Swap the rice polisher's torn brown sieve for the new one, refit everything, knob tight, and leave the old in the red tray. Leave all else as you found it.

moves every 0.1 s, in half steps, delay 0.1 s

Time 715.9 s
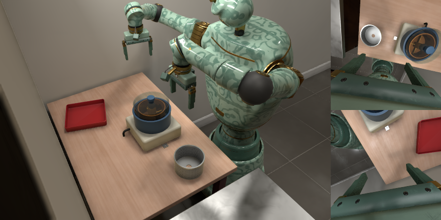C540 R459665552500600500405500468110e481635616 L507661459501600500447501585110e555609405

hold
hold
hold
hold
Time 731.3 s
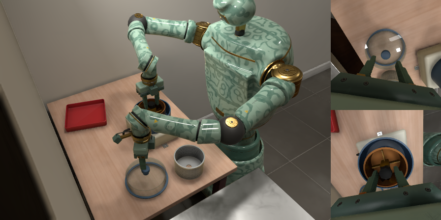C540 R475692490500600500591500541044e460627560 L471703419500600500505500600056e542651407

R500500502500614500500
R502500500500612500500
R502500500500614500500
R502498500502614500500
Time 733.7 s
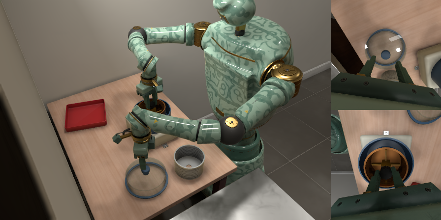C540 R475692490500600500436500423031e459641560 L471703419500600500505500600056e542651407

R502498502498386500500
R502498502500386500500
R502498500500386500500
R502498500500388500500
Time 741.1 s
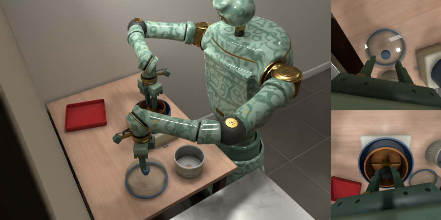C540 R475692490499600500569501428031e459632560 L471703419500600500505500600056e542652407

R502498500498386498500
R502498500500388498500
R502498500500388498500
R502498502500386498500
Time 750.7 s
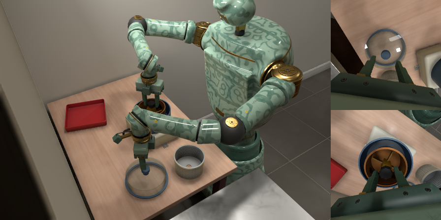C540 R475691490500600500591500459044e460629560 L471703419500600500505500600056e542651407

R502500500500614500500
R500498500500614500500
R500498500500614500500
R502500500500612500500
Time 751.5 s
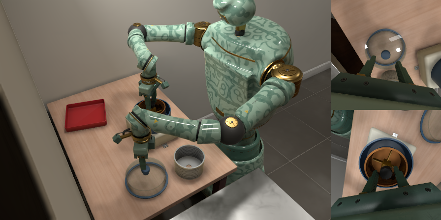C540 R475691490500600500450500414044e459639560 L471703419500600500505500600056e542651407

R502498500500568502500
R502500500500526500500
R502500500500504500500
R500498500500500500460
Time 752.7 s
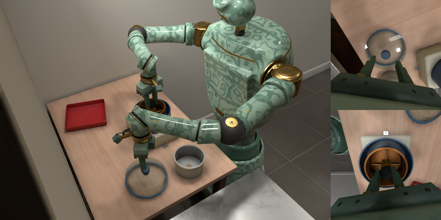C540 R475691490500600500435500424030e459640560 L471703419500600500505500600056e542651407

R502498500500390500500
R502498500498390500500
R502498500498388500500
R502498500498388500500
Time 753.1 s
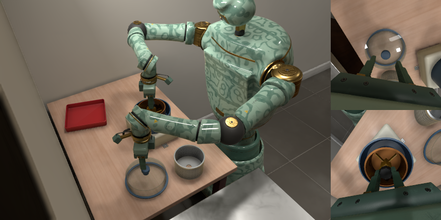C540 R475691490500600500510500401030e459635560 L471703419500600500505500600056e542651407

R502498500498388500500
R502498500498390498500
R502498500498390498500e504476501
R502498500498388498500
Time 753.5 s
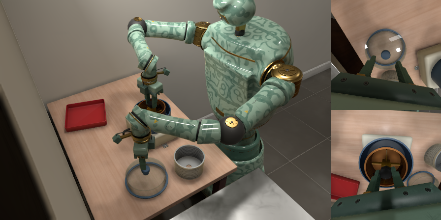C540 R475691490499600500580501440030e460630560 L471703419500600500505500600056e542651407

R502498500498388498500
R502498500498390498500
R502498500500390498500
R502498500500388498500
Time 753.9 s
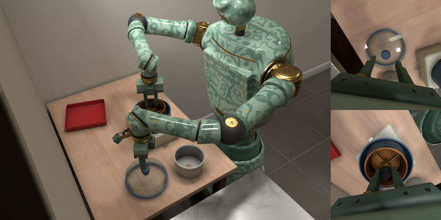C540 R475691490499600500599501517030e461626560 L471703419500600500505500600056e542651407

R502498500500390498500
R502498500500388498500
R502498500500388498500
R502498500500390498500
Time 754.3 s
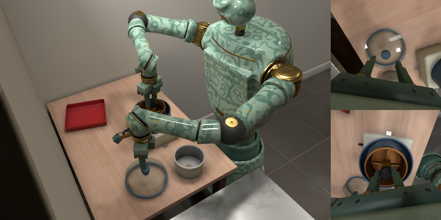C540 R475691490499600499555501584030e461623560 L471703419500600500505500600056e542651407

R502498500502388498500
R502498500502390498500
R502498500502390500500
R502498500500390500500
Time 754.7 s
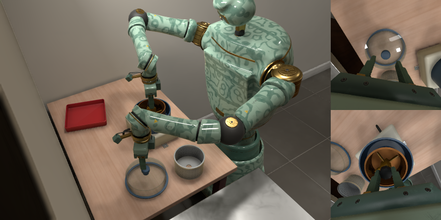C540 R475691490500600499476501597030e462621559 L471703419500600500505500600056e542651407

R502498500500388500500
R502496500500396500500
R502492500500434500500
R500488502500474500500
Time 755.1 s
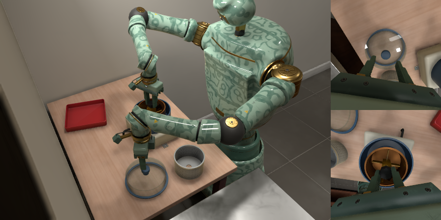C540 R475691490500600500419500559030e463618559 L471703419500600500505500600056e542651407

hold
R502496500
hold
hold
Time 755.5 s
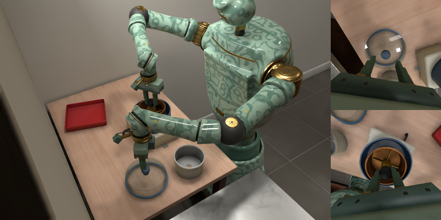C540 R475690490500600500409500541030e463617559 L471703419500600500505500600056e542651407

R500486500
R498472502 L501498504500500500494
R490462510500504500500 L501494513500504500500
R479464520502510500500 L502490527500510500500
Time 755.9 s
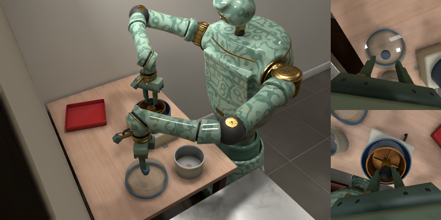C540 R475687490500600500409500541031e463616560 L471703419500600500505500600051e542651407

R465484531500520500500 L503482552500520500500
R452508543500530500500 L505476573500530502500
R439522552500536500500 L505470587500536500500
R437526556502536502500 L508468592500536500500
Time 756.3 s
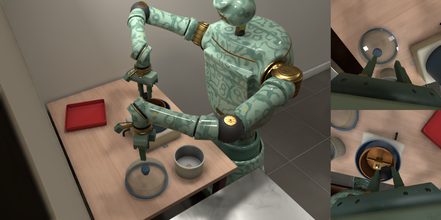C540 R468684496500600500416501554030e464615567 L471700429500600500519500598050e541650409

R439526552502536502500 L508468594500536500500
R447526546500532500500 L509470590500536500500
R450532542500530500500 L508472586500538500500
R452540543500528500500 L507474581500536500500e475494538
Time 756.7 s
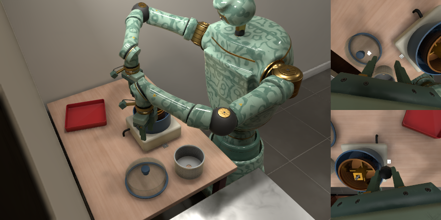C540 R456689505500600500430500572030e464620577 L472694446500600500541500591050e536647414

R454548541500532502500 L505476581500532500500
R455554539500534502500 L507478581500530500500
R455560539502536500500 L508480586500530500500
R455562539502538500500 L507482588500534500500
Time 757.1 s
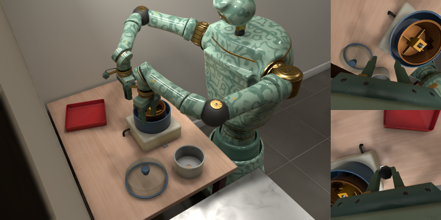C540 R445699515500600500451500587030e463626583 L474689465500600500565500576050e531645422

R459564536500536502500e498530510 L505488587500534498500
R467566530500532502500e497528503 L506492583500532500500
R477572522500528502500 L506494565500524500500
R485574513500522502500 L504496540502514500500
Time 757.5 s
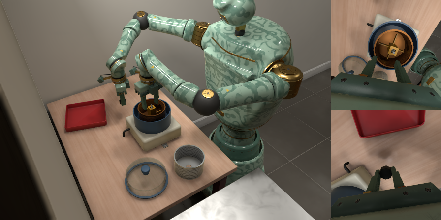C540 R436714523500600500476500597030e463633584 L475686484500600499581500558050e526643434

R492564507500512502500 L502498517502506500500
R498550502 L501500504
R502536500
R502526500
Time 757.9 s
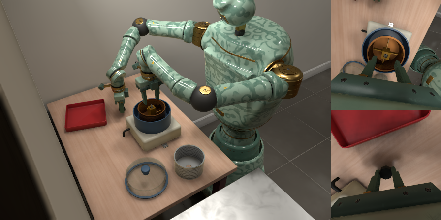C540 R433728524500600500486500599030e462640583 L475686489500600500585500553050e525643438

R502514500
hold
hold
R502500500500500498520 L500508500500502500500
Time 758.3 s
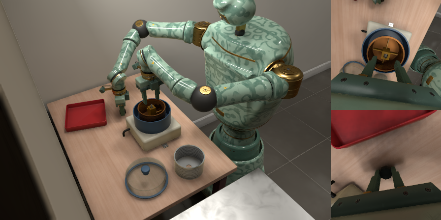C540 R433731524499600500486500599030e462642582 L475686489500600500585500553050e525643438

L500520500
R500500500500500500500 L500534502
L500544500
L502550500e503544503
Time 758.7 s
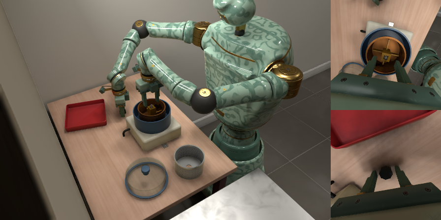C540 R433731524500600500486500599050e461642582 L475690489500600500585500552050e525646438

L502550500
L502538502
R502500500 L500526500
L500512500
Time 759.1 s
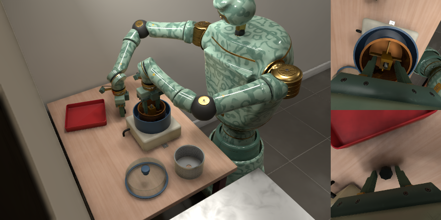C540 R433731524500600500486500599050e461642582 L475700489500600500585500552050e526654438

hold
hold
L502500500500500500460
L502500500500500500460
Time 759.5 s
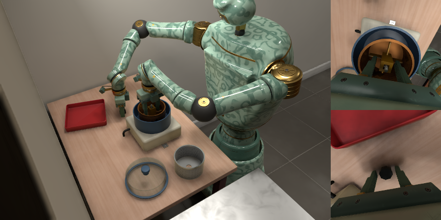C540 R434732524500600500486500599050e461642582 L475702489500600500585500552050e526655439

L502498500500500500463
hold
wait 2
L500488500
L500472500
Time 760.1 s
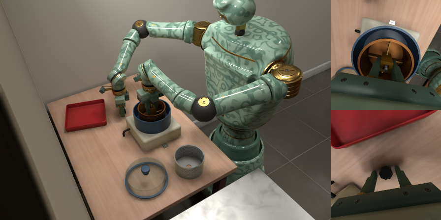C540 R434732524500600500486500599050e461642582 L475702489500600500585500552027e526655439

L502450500
L502434500
L502424500
L502422500
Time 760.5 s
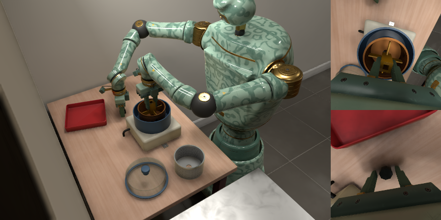C540 R433732524500600500486500599050e461642582 L475694489500600500585500552027e525649438

L507426497
R500496500 L516432493
R500486500 L545460483
R502472500 L576494472e523496433
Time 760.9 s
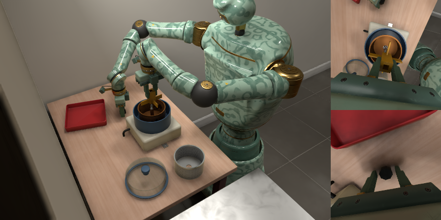C540 R433731524500600500486500599050e461642582 L476677488500600500585500552027e525637437

R504452499 L594516463
R507434497500502500478 L600526463
R516420493500510500500 L600532463
R529412488500518500500 L600538463e542524431
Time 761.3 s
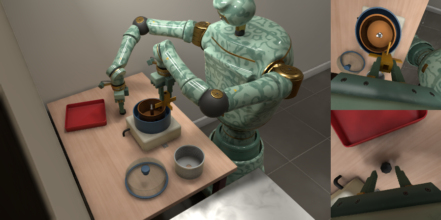C540 R434722524500600500486500599038e462638584 L494678482499600500585501552027e532637421

R547414480500524498500 L594552465e540538441
R561420472500528498500 L585564467e540548449
R568424470500530498500 L580572470e543556454
R570428468500528500500 L575576474e543562460
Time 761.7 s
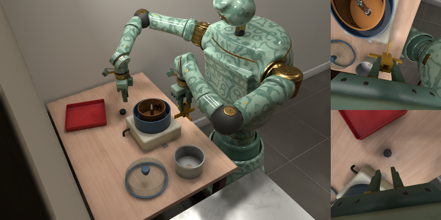C540 R443704520500600500502500600028e464630587 L513689474500600500585500552027e541644408

R577436466502526500500 L564584477e544570469
R584448463502526498500 L551590481e544578479
R589462460500526498500 L533592489e541584491
R593476461500526498500 L517588496e534580501
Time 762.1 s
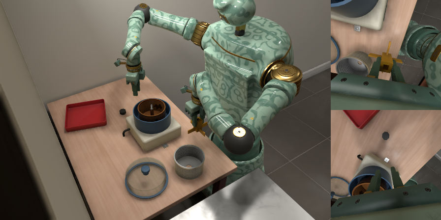C540 R459691513499600500523500597028e465623584 L527707469500600500585500552027e550659401

R588484464500526498500 L506570499e527564506
R579488466500522498500 L502550500
R561492474498516500500 L500536500
R538494484498510500500 L500526500
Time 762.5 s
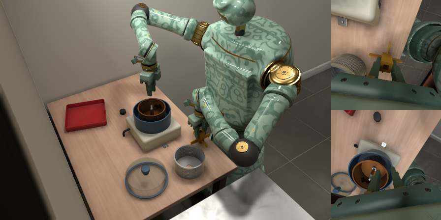C540 R477686505500600501540500592028e463620575 L529722469501600500586499552027e556673402

R518496492 L500514500
R507500497500502498500
L500502500500500500500
hold
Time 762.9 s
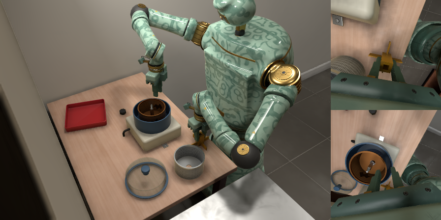C540 R482686503500600500544500590028e463620572 L529726468500600500586500552027e558676402

hold
R500498500
R498498500
hold
hold
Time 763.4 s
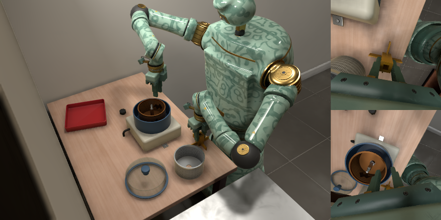C540 R482686503500600500544500590028e463620572 L529726468500600500586500552027e558676402

hold
R500510500 L502502500500500500523
R500522500
R502536500
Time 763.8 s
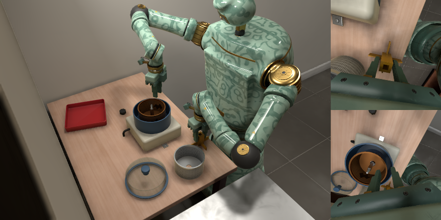C540 R482687503500600500544500590028e463620572 L529726468500600500586500552049e558676402

R502542500 L500498500
R502540500
R500528500
R500514500
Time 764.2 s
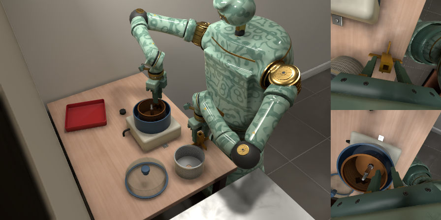C540 R482695503500600500544500590028e461625571 L529726468500600500586500552050e558676402

hold
hold
R502500500500500500472
hold
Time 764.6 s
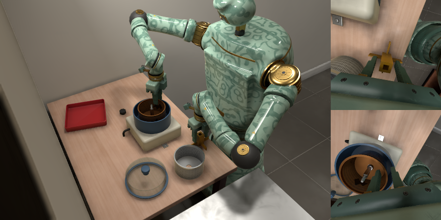C540 R482697503500600500544500590028e461626571 L529726468500600500586500552050e558676402

hold
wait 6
R502500502
hold
hold
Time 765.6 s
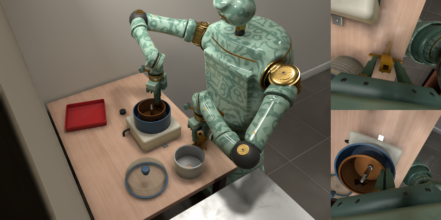C540 R482697503500600500544500590003e461626571 L529726468500600500586500552050e558676402

hold
R500486500
R500470500 L502498500
R500446500 L502488500
R502426500 L502476500
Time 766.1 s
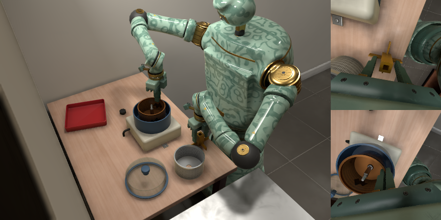C540 R482694503500600501544499590003e461625571 L529726468500600500586500552050e558676402

R502418500e516452512 L500458500
R500420500 L501444496500500500478
R498420500 L499440477
R491424502 L498446454
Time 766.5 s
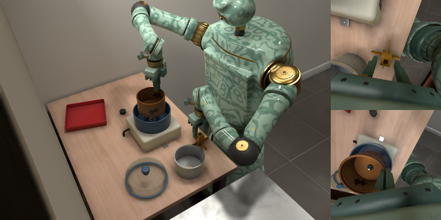C540 R482679503500600500544499590003e464616573 L529718468500600500586500552032e555669401

R463454512500502502500 L497464430e553474456
R430486521500506502500 L497476413e571488454
R408514529500508500500 L496488415
R399530533500508500500 L494492425
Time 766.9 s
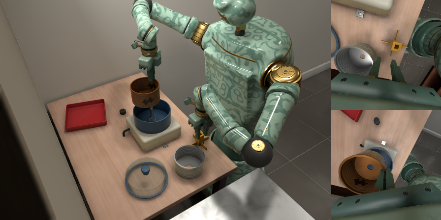C540 R474668506500600500546500589003e467612578 L528709454500600501586499552028e564662392

R396538535500508502500 L496494446
R398540535500508502500 L499496467
R399542533500510502500 L501498484498500502500
R399548533500508502500
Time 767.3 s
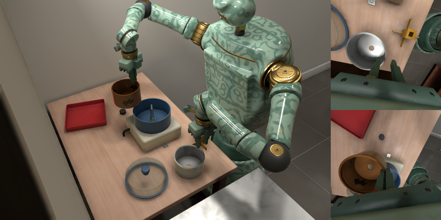C540 R452675512501600500551499586003e466617583 L527708442500600501586499552028e574661388

R401550532500508502500 L500500500
R401552533500510502500
R403554532499510504500
R403554532499508504500
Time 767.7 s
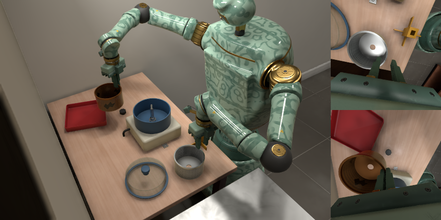C540 R431686519501600500557499582003e464623583 L527708442500600500586500552028e574661387

R403552530502508502500
R403552530502508502500
R410550527499508504500
R421544526499506504500
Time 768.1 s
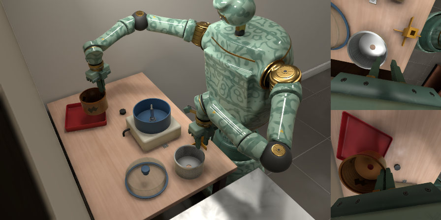C540 R411697526501600500562499578003e461631576 L527708442500600500586500552028e574661387

R438532519500504502500
R461520510500502502500
R483508504
R496502501
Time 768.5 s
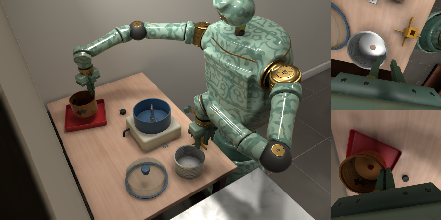C540 R397704530501600500565500576003e459638566 L527708442500600500586500552028e574661387

hold
hold
hold
hold
R502510500 L502508502
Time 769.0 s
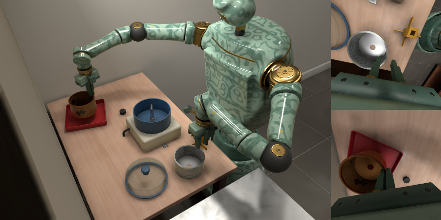C540 R397705530500600500565500576003e459638565 L527708442500600500586500552028e574661387

R502524500 L502520502
R502538500 L502534502
R500542500 L500544502
R500536502 L502538502
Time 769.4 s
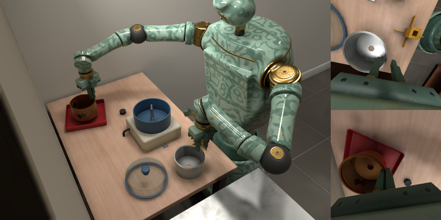C540 R397711530501600500565500576003e459641565 L527713442500600500586500552028e575664388

R500526500 L502528500
R502512500 L502512500
R502502500
hold
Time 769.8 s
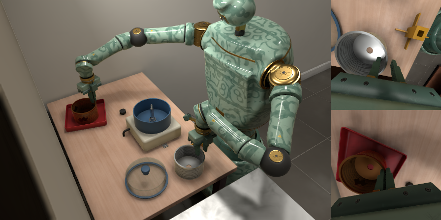C540 R397716530500600500565500576003e459644564 L527718442500600500586500552028e576668389

L502500500500500500472
hold
hold
hold
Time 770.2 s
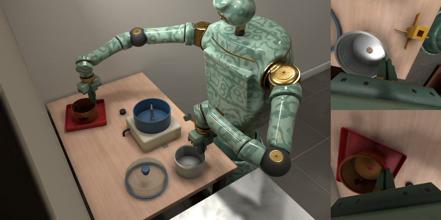C540 R397716530500600500565500576003e459644564 L528719442500600500586500552003e576668389

R500498500500502500525 L500498500
hold
hold
R502500500
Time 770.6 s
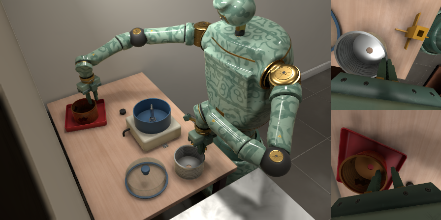C540 R397716530500600500565500576028e459644563 L527719442500600500586500552003e576668389

hold
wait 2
R502486500 L500486502
R504474501500498502500 L499470504
R519460498500496502500 L494446509500504500500e478468497
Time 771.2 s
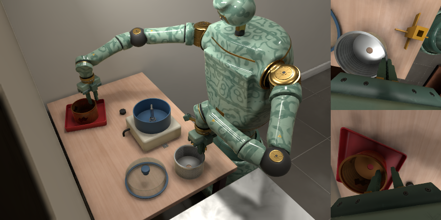C540 R397716530500600500565500576028e459644564 L527718442500600500586500552003e576668389

R540458494500492500522 L490426518500510500500e465456501
R570478491500486498500 L479412528500516500500
R593502488500480498500 L471404539500518500500
R599524487500476498500 L463406549500520500500
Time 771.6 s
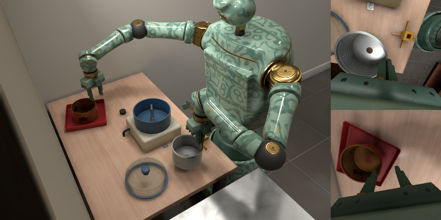C540 R405709529500600500560500580050e460637574 L525703446500600500589500546003e569658389

R600536485500476500500 L459410557500520502500
R591542485500478500500 L454416562500522502500e427438545
R578538489498482498500 L449424567500522502500e429448554
R557530492498486498500 L443436573500520500500e426454568
